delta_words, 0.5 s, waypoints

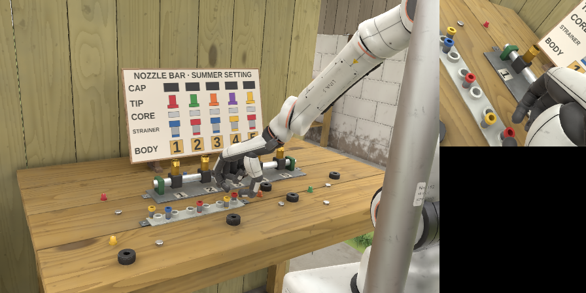R 64 438 995, -6 100 3, -87 -7 49, 12, tips 25 43 155, 25 91 157, 9 61 105, -14 57 94, -31 55 84. Base. Camera 467, 1 29 96, 100 -5 0

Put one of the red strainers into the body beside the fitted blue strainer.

R down 13 tipaway 0 close 10t500506500i501491500m500500500r500500499l500500499 B500500500
